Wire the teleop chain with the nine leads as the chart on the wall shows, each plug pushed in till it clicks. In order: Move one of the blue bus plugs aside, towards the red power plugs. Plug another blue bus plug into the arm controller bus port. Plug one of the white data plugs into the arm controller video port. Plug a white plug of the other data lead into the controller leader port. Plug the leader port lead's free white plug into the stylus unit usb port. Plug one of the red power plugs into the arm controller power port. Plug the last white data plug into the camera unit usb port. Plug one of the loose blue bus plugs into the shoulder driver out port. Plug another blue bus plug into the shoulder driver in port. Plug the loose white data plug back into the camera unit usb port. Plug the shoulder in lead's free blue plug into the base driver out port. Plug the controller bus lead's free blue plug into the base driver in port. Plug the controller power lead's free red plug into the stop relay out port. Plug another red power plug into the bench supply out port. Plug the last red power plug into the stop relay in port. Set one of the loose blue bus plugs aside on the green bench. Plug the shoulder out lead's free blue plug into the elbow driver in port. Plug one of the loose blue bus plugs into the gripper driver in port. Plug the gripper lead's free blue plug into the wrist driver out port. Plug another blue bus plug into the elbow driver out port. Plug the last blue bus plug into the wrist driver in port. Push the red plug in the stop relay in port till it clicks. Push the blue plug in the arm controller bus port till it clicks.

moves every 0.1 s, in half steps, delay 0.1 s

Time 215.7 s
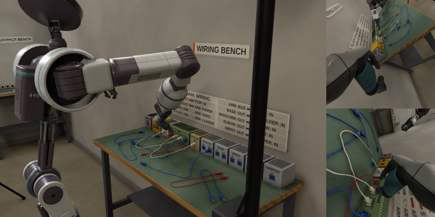C516 R498660705549577541438498578014t521534653i523582655m509554592e520541580 L397634813524592531420500561015t525466633i526417635m508446593e316547723

R416508608500496500500e454566572
R427508595e458566560
R440508579e464562546
R456506556e472544533
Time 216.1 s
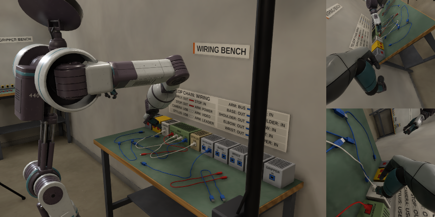C516 R481662726548577542436498577014t521534653i523582655m509554592e510552596 L397634813524592531420500561015t525466633i526417635m508446593e316547723

R473502538502498499500e478522525
R488500518e489510512
Re497508502
hold
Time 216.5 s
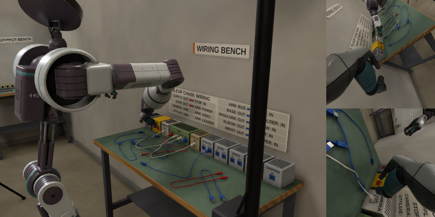C516 R476663733548577542436498577014t521534653i523582655m509554592e504557603 L397634813524592531421500561015t525466633i526417635m508446593e316547723

hold
hold
hold
R501514504t500503500i500496500
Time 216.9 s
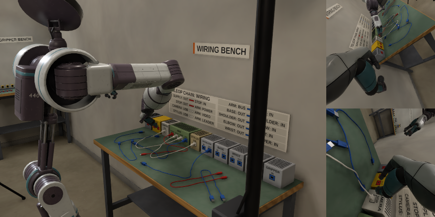C516 R476663733548577542436498577014t521534653i523582655m509554592e504557602 L397634813524592531421500561015t525466633i526417635m508446593e316547723

R502528506t500507500i501493500
R500540507t500510500i501493500
R503536508t500504500i500495500
R504536507t500504500i500495500
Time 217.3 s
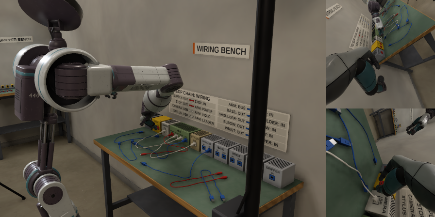C516 R476668734548577542436498577003t521541653i524576655m509554592e503562603 L397634813524592531420500561015t525466633i526417635m508446593e316548723

R507532503t501500500i500498500
R508528497t501505499i501495499m500500499
R509522492t500502500i500499500m500500501
R511514488t500501500i500498500m499500500
